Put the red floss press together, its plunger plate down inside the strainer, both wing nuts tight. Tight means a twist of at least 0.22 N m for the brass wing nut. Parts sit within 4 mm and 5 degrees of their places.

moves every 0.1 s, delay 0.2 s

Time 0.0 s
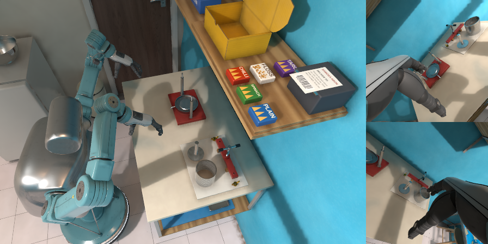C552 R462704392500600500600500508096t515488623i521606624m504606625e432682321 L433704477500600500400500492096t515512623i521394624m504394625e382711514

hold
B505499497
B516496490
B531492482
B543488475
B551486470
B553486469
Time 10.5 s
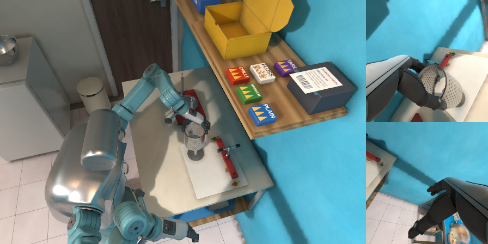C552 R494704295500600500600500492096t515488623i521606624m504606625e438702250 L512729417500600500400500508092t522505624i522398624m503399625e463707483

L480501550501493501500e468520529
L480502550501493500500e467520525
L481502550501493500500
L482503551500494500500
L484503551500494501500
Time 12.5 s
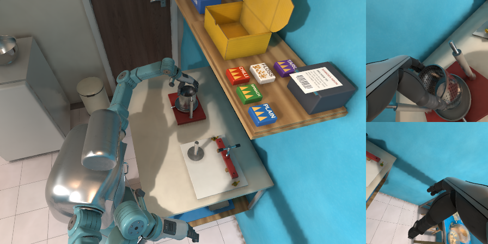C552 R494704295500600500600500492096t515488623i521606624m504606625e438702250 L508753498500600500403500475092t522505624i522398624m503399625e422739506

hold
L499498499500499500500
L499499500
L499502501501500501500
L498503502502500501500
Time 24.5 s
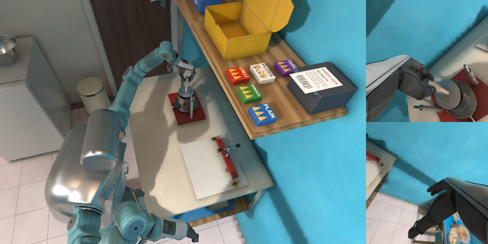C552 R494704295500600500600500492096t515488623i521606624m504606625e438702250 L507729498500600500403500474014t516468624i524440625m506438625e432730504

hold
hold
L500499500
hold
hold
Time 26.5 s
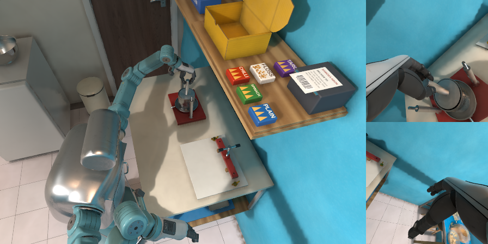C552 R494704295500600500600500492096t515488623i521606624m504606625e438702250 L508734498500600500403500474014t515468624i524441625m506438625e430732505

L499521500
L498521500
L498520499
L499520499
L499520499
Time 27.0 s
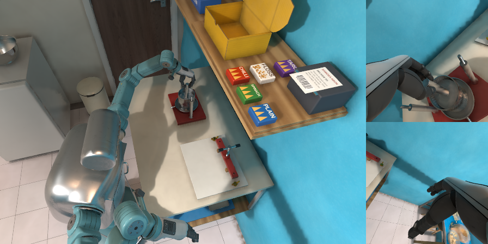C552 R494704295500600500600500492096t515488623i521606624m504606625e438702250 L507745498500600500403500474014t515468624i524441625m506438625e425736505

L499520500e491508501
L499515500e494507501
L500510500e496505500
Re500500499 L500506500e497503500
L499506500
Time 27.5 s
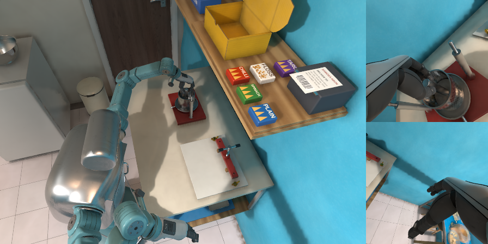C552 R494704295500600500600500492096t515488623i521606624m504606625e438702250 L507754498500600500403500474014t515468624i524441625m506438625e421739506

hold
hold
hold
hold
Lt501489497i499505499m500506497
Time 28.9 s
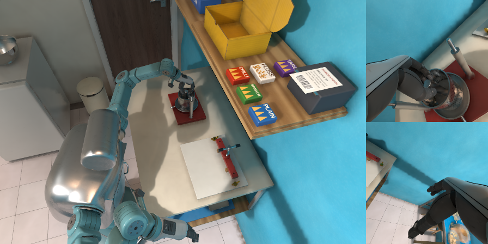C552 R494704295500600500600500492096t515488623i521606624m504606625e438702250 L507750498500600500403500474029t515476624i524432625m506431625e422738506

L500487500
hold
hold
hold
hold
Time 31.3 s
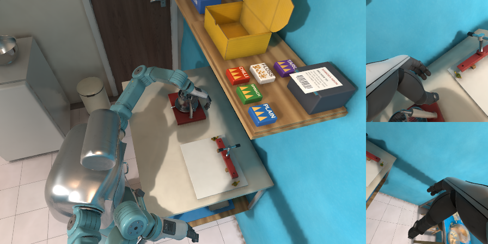C552 R494704295500600500600500492096t515488623i521606624m504606625e438702250 L527742451504599483403500474048t515484624i524422625m506422625e450724497

L526517459494500498500e525495486
L526517460494500497500
L525517460494500497500
L525519460494500498500
L524519462494500498500
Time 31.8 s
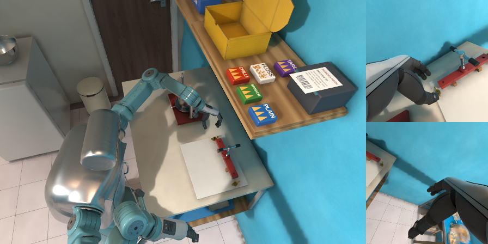C552 R493704295500600500600500492096t515488623i521606624m504606625e438702250 L540751428508596473403500474048t515484624i524422625m506422625e464723488

L518519471495500498500
L511517481
L505511491
hold
hold
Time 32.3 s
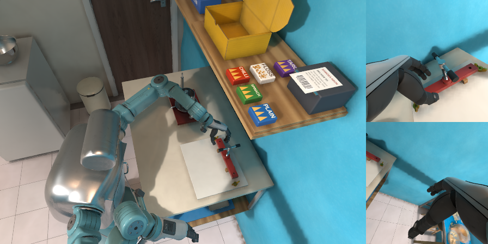C552 R494704295500600500600500492096t515488623i521606624m504606625e438702250 L549760414509594466403500474048t515484624i524422625m506422625e473725480

hold
hold
L506507496
L512514493
L516519490500499501500e511503488
L516520489
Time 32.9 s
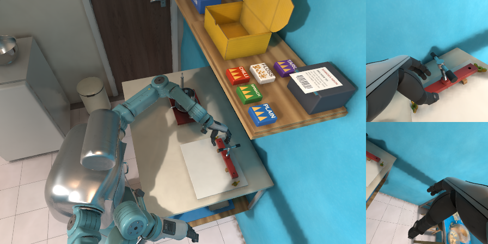C552 R493704295500600500600500492096t515488623i521606624m504606625e438702250 L550762413509594466403500474048t515484624i524422625m506422625e475727479

L513520488
L509521487
L505520488
L504517488
L503514491
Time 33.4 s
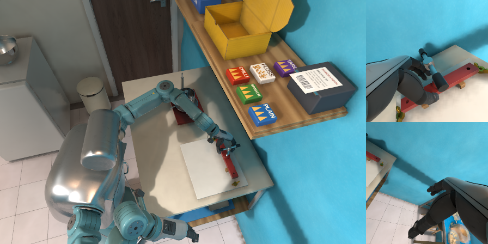C552 R494704295500600500600500492096t515488623i521606624m504606625e438702250 L557774407509594466404499473048t515484624i524422625m506422625e481730472

L502510493
L500506497
L500502499
hold
hold
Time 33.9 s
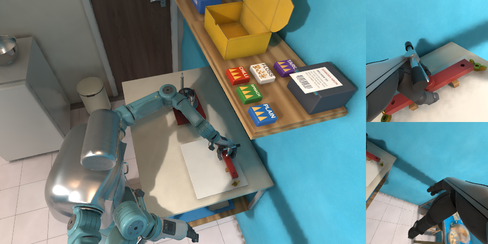C552 R494704295500600500600500492096t515488623i521606624m504606625e438702250 L558779404509594466404500473048t515484624i524422625m506422625e482732470

Lt501496500i500502500m500503500
Lt501494500i500505500m500505500
Lm500505500
Lt500496500i500504500m500505500
Lt500497500i500504500m500505500
Lt500497500i500504500m500505500
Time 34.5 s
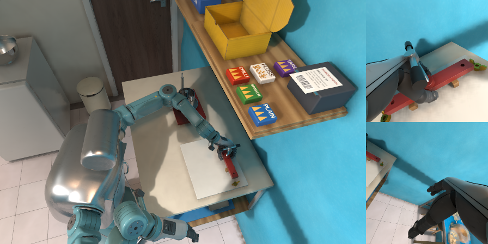C552 R494704295500600500600500492096t515488623i521606624m504606625e438702250 L558779404509594466404500473037t515479624i524427625m506427625e482732470

Lt500497500i500504500m500502500
Lt500496500i500504500m500499500
Li500504500
Lt500496499i499501500m500503499
Lt501488497i499505499m500508498
Lt502480494i498510497m500512496
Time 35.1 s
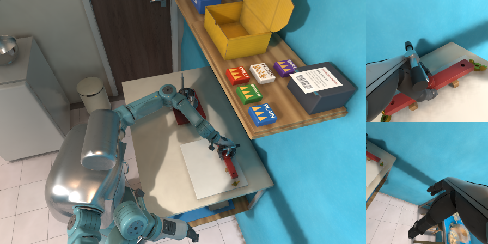C552 R494704295500600500600500492096t515488623i521606624m504606625e438702250 L558779404509594466404500473030t515475624i524431625m506430625e482732470

Lt502478493i499511497
Lt502478493i499511497m500512496
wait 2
L499490500
L497480501e497488502
L494468506
L490459513
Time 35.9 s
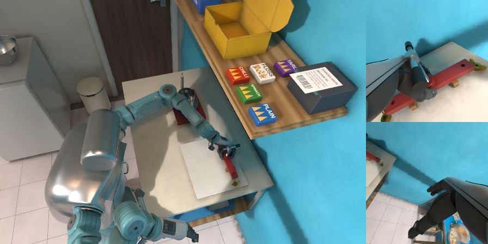C552 R494704295500600500600500492096t515488623i521606624m504606625e438702250 L557778404508594467404499473027t515473624i524432625m507432625e482731470

L487460522
L485465528
L483470531501500500500
L482470531
L482471532
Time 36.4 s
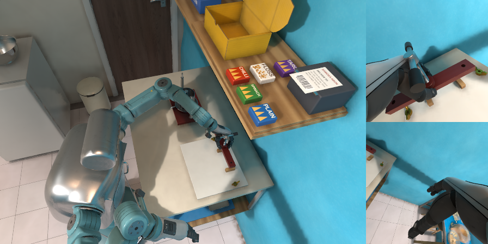C552 R494704295500600500600500492096t515488623i521606624m504606625e438702250 L552760414509594466404500473027t515474624i524432625m507432625e474725480

L483473533501500501500e477492519
L483474534
L482473533501501500500
L482475534
L482475534501500500500
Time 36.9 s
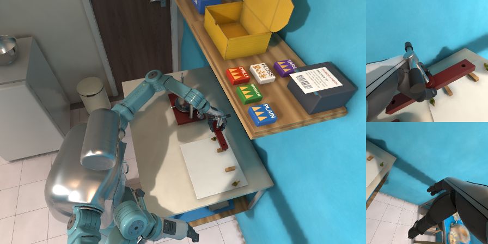C552 R494704295500600500600500492096t515488623i521606624m504606625e438702250 L543747431509594468404500473027t515474624i524432625m507432625e462722490

L481477535
L481477535501500501500
L481479536
L481480536501500500500
L480482536502500500500
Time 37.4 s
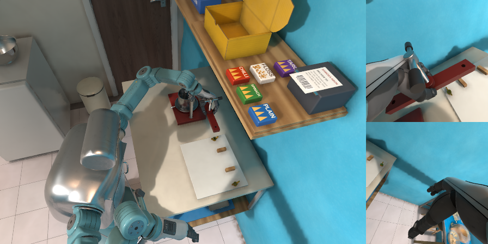C552 R494704295500600500600500492096t515488623i521606624m504606625e438702250 L533736450508595469404500474027t515474624i524432625m507432625e451724497

L480483536t504478493
L479485537
L479487538501500501500
L478490538
L478493537502500500500
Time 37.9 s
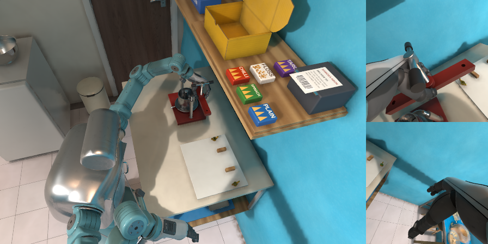C552 R494704295500600500600500492096t515488623i521606624m504606625e438702250 L523729470508595471404500474027t516474624i524432625m507432625e440726502

L478496538
L478497538
L479498535501501501500
L482500530
L488505520
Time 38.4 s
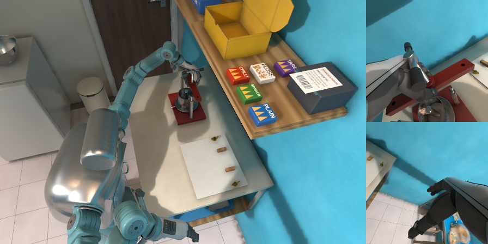C552 R494704295500600500600500492096t515488623i521606624m504606625e438702250 L512727491508596473403500474027t516474624i524432625m507432625e431731504

L494509510501499500500
L498506503
hold
hold
hold
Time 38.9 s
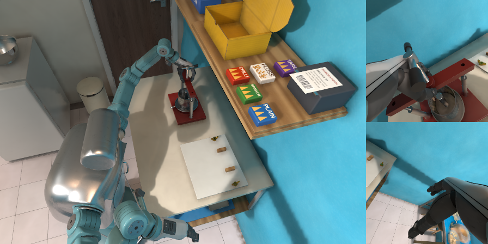C552 R494704295500600500600500492096t515488623i521606624m504606625e438702250 L507731498507596474404500474027t516474624i524432625m507432625e427733505

hold
hold
L499496498
hold
hold
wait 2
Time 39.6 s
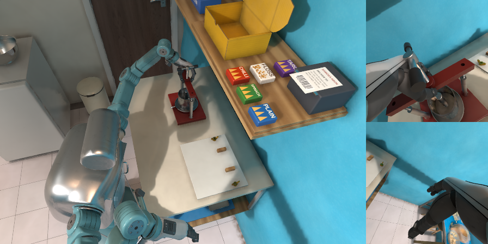C552 R494704295500600500600500492096t515488623i521606624m504606625e438702250 L507731498507596474403500474027t516474624i524432625m507432625e427733505

L499499500
L499501501
L499502501
L499502500
L499502500
L500502500
L500502500500501500500
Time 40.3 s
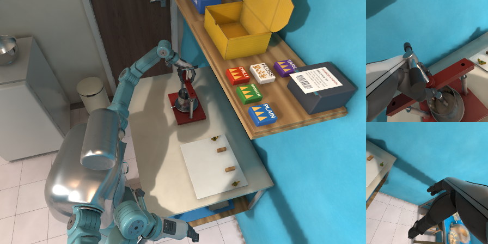C552 R494704295500600500600500492096t515488623i521606624m504606625e438702250 L507733498507596474403500474027t516474624i524432625m507432625e425734505

L500501500499501500500
L499501501498500499500
L499501501497500499500
L499501500
L499501500498500499500
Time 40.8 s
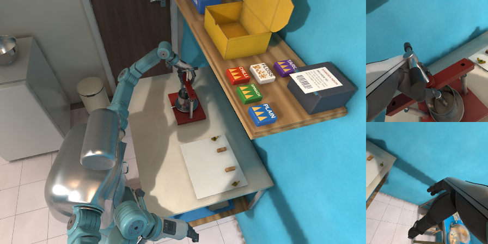C552 R494704295500600500600500492096t515488623i521606624m504606625e438702250 L507736498508595471403500475027t516474624i524432625m507432625e424735505

L499501500
L499502500
L500502500
L500502500
L499502500t501478493m499512496
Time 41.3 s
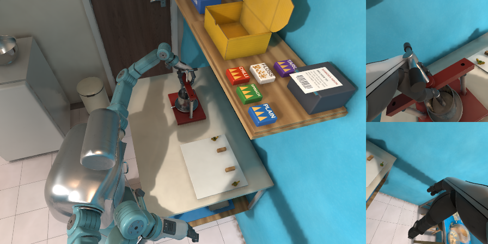C552 R494704295500600500600500492096t515488623i521606624m504606625e438702250 L507738498508595469403500475027t516474624i524432625m507432625e422736506

L499502500
L499502500
L499502499
L499502499
L500502500
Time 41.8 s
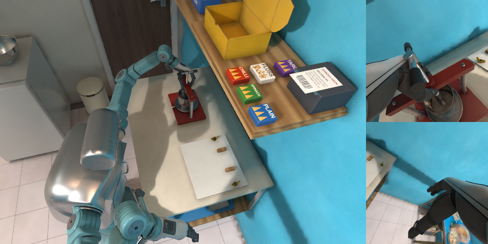C552 R494704295500600500600500492096t515488623i521606624m504606625e438702250 L507741499508595469403500475027t516474624i524432625m507432626e420737506

L500502500
L499502500
L499500500
hold
hold
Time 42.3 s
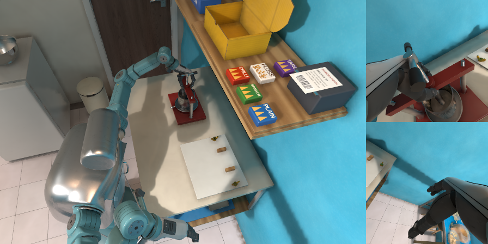C552 R494704295500600500600500492096t515488623i521606624m504606625e438702250 L507743498509595469403501474027t516474624i524432625m507432626e419738506

L500500499t501488497i499505499m499506498
Lt500499500i500500501m500501500
L500499500t500501500i500499500m500499500
L500499500t500501500i500499500m500498500
L500498500t500501500i500498500m500498500
L499496501t500502500i500497500m500497500
L497489507t500509500i500492500m500492500
L494482515t500511500
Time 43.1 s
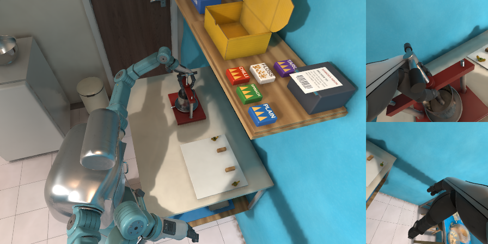C552 R494704295500600500600500492096t515488623i521606624m504606625e438702250 L507743498509595469403501475032t515477624i524430626m506430626e419737506

L488474522t500508500m500495499
L483470525t500502500
L482474521t500499500
L485482515
L491491508
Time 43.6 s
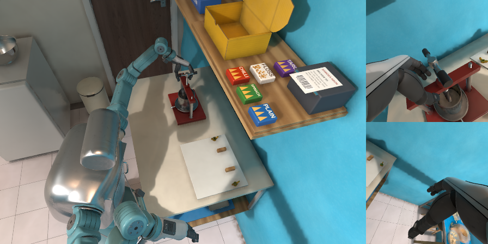C552 R494704295500600500600500492096t515488623i521606624m504606625e438702250 L502731508509595469403501475049t515486624i524422625m506422625e423735505

hold
L500499500
hold
Li500499500
Lt500503501i499495501m500504498
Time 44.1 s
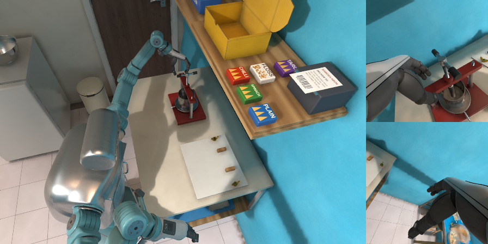C552 R494704295500600500600500492096t515488623i521606624m504606625e438702250 L499727511508595469403500475048t515485625i524422625m506422625e424734505

Lt500511501i497487501m499520488
Lt500520500i495479500m499532468
Lt500522498i494479498m500527459
Lt500516497i494487497m501513468
Lt500508498m501503482
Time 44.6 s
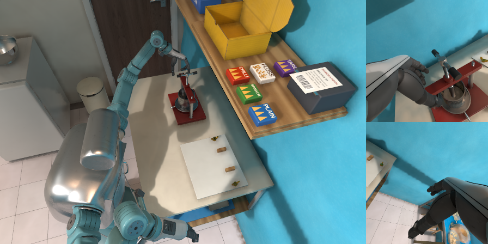C552 R494704295500600500600500492096t515488623i521606624m504606625e438702250 L499727511508595470403500475066t515507624i518397625m505455587e424734505

Lm500501492
Lm500500496
L498500500t500493501i500503501
L486499500t500488501i500508501
L472498499t500487501i500512501
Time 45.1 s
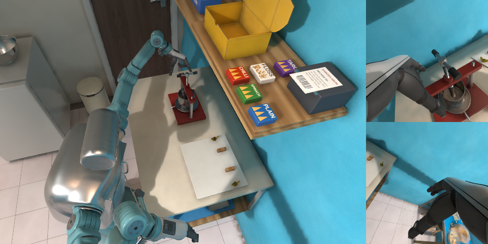C552 R494704295500600500600500492096t515488623i521606624m504606625e438702250 L498727511508595470403500475067t515508624i515397625m506456575e424734505

L460500493500503500500t500487500i500512500e477514501
L455504485501506500500t500487500i500512500e474519500
L461510472502511500500t500487500i500513500e473521498
L470516461503515499500t500487500i500513500e473519496
L479520455504518499500t500489500i500512500e477518495
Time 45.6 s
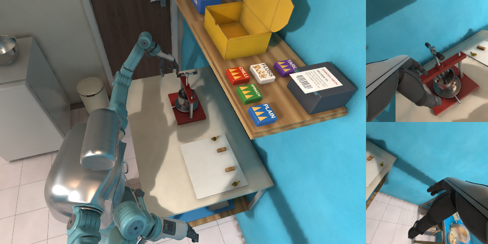C552 R493704295500600500600500492096t515488623i521606624m504606625e438702250 L479729505507595471402502483038t515489624i515416625m506456575e412742505

L485522453504519499500t500493499i500508499m500500499e484517495
L490522454504519499500t500502500i500501500
L495521455503519498500t500499500i500501500
L504520457503519498500t501490498i501511498m500500499
L512520459503519499500t500499500i500501500m500500501
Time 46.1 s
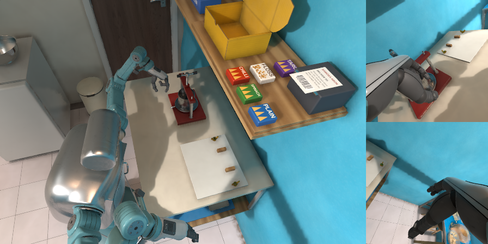C552 R494704295500600500600500492096t515488623i521606624m504606625e438702250 L471740481502597478401505516025t515481624i516426625m506456574e402750503

L521519462504519499500t500494499i500506499m500500501
L529518465504519498500t499504501i499495501e522490505
L537517468503518498500i499497501e530485506
L542516471503518498500
L547515475504517498500
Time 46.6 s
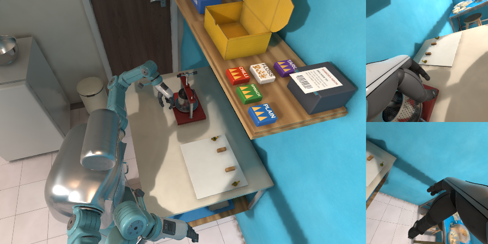C552 R493704295500600500600500492096t515488623i521606624m504606625e438702250 L483750462497599485413505548020t515477624i515429625m506456574e411745505

L550513478504515498500
L551512481503514498500
L552511484503514498500
L553511485503513497500
L553511485503513497500e550481484
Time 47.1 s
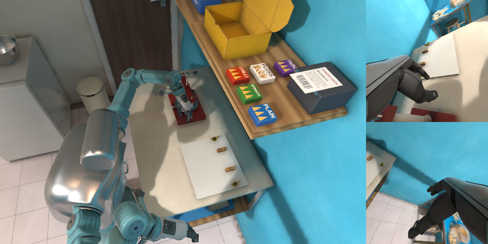C552 R494704295500600500600500492096t515488623i521606624m504606625e438702250 L509757451496600492430503572022t515479624i515428626m506456574e435732504

L553511485503513498500e550482478
L553511485503513498500
L552514485503513498500
L549515486503512498500
L535518490502509498500
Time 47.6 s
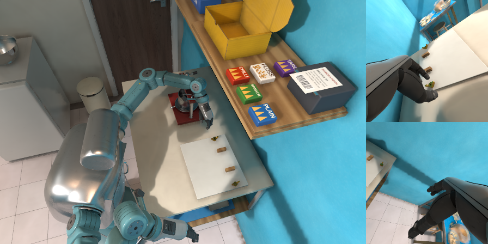C552 R494704295500600500600500492096t515488623i521606624m504606625e438702250 L536763442498600498450501586022t515479624i515428626m506456574e462725491

L520520494501505498500
L508513498
hold
hold
hold
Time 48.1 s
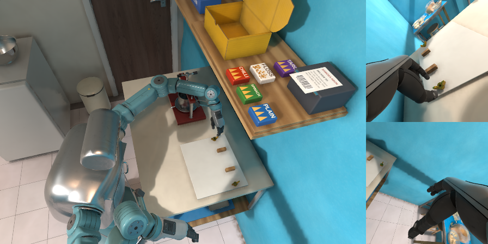C552 R494704295500600500600500492096t515488623i521606624m504606625e438702250 L546770439500600500458500591022t515479624i515428626m506456574e472728483

hold
hold
L501500501
hold
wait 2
L498510495
